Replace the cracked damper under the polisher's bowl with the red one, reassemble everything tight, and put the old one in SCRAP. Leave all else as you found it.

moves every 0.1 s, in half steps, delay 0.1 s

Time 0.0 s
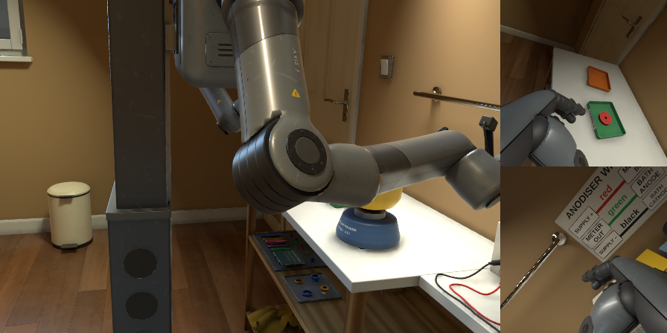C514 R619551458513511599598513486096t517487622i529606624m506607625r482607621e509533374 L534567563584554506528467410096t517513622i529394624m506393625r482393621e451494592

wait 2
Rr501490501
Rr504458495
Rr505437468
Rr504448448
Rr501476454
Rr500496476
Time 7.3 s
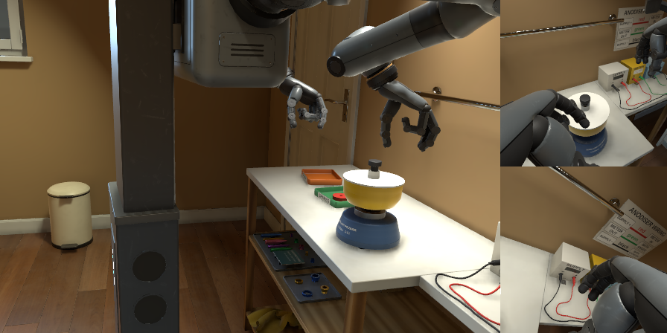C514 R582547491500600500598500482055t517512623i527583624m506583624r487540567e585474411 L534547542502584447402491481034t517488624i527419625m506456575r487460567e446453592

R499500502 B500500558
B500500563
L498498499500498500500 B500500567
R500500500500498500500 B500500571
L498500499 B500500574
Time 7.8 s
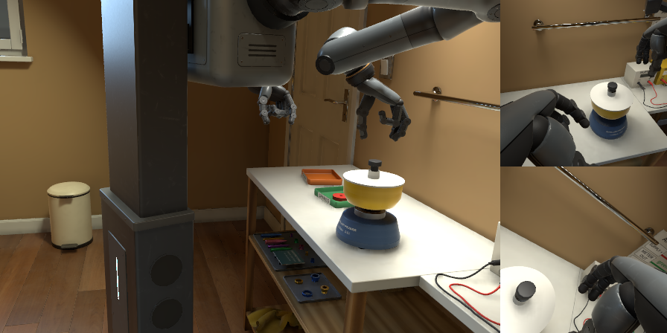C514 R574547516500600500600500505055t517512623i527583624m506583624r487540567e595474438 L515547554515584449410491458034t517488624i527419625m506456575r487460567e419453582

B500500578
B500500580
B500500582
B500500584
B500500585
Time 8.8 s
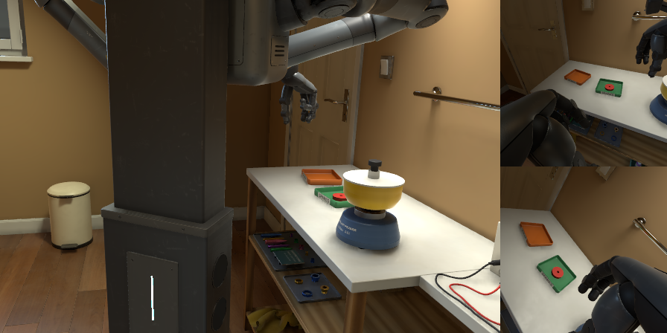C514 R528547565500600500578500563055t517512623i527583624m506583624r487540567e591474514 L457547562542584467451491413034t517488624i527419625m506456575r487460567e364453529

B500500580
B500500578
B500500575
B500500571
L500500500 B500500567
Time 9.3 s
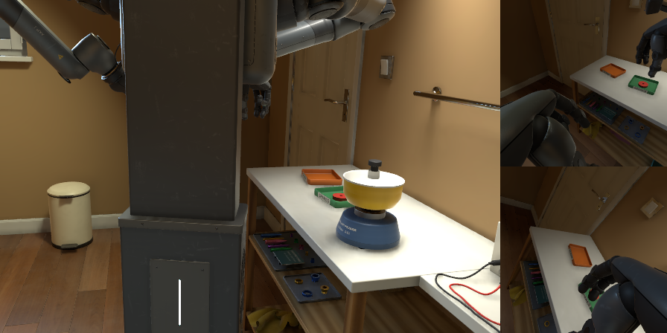C514 R497547577500600500556500583055t517512623i527583624m506583624r487540567e572474547 L431547553550584481479491403034t517488624i527419625m506456575r487460567e351453494

B500500563
B500500559
B500500554
B500500548
B500500543
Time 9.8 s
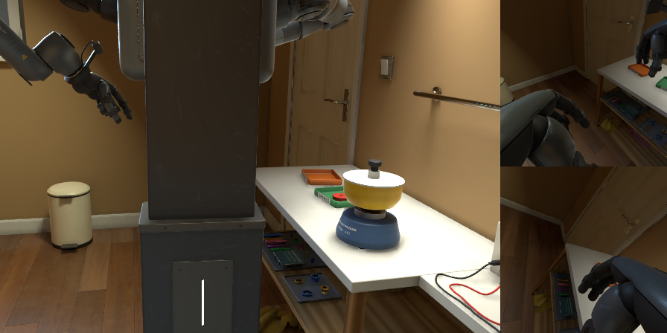C514 R472547579500600500535500593055t517512623i527583624m506583624r487540567e551474568 L413547541553584493501491400034t517488624i527419625m506456575r487460567e348453464

B500500537
L502500501 B500500531
B500500525
R503500499 B500500519
L502500501500502500500 B500500513
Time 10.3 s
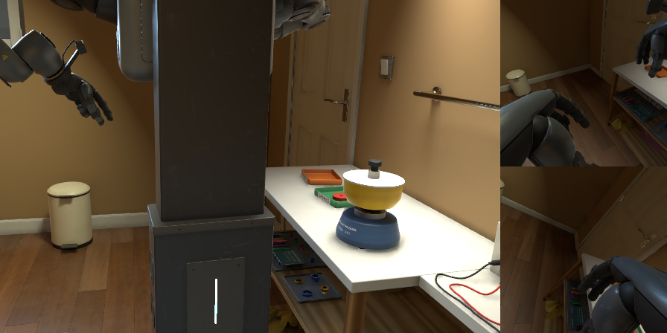C514 R458547578500600500523500597055t517512623i527583624m506583624r487540567e536474578 L404547533554584500514491401034t517488624i527419625m506456575r487460567e350453446

R502500501500502500500 B500500506
R502500501 B504500501
B514500499
B528500499
B541500499
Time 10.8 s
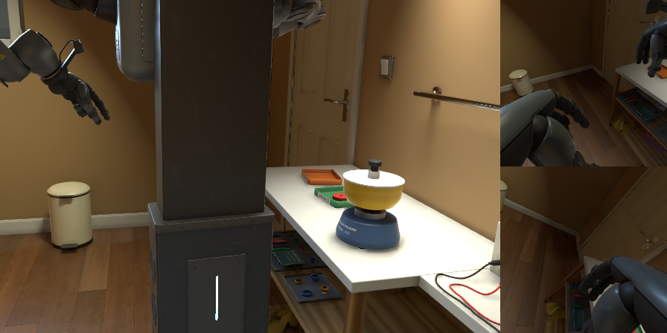C514 R456546580500600501523499597055t517512623i527583624m506583624r487540567e534474581 L403547535554584501515491401034t517488624i527419625m506456575r487460567e350453447

B550500498
B557500498
B560500498
B560500498
B555500498
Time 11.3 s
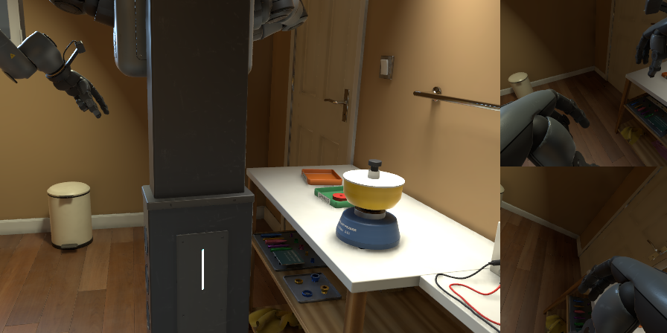C514 R447547610500600500523500597055t517512623i527583624m506583624r487540567e526474607 L393547565554584500514491401034t517488624i527419625m506456575r487460567e341453474

B548500499
B538500499
B525500500
B511500500
B502500498
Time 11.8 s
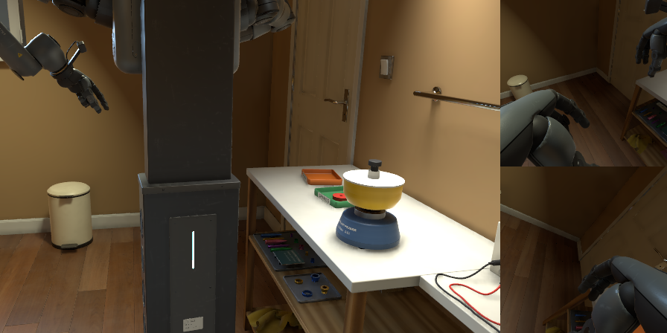C514 R440548631500600500524500597055t517512623i527583624m506583624r487540567e518474630 L386548586554584499514490401034t517488624i527419625m506456575r487460567e333453498

B499500493
B499500485
B500500478
B501500471
R502502504 L501500506 B501500466
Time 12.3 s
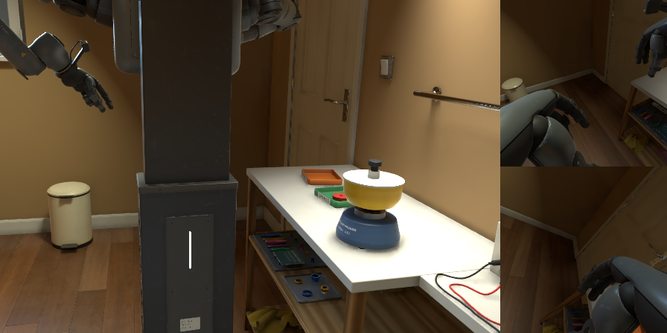C514 R447547631500600500530500596055t517512623i527583624m506583624r487540567e525474626 L390547589554584496508491401034t517488624i527419625m506456575r487460567e332453505

B500500460
B499500455
R502498497 B499500449
B500500445
B500500440
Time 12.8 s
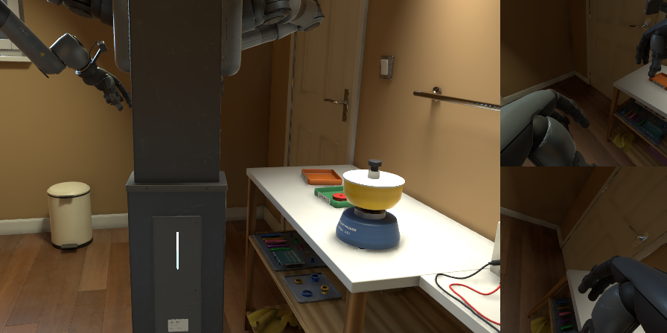C514 R467547630500600500546500589055t517512623i527583624m506583624r487540567e543474612 L404547599552584487490491401034t517488624i527419625m506456575r487460567e331453527

B500500435
L502500501 B500500430
B500500427
B500500424
L501500498 B500500421
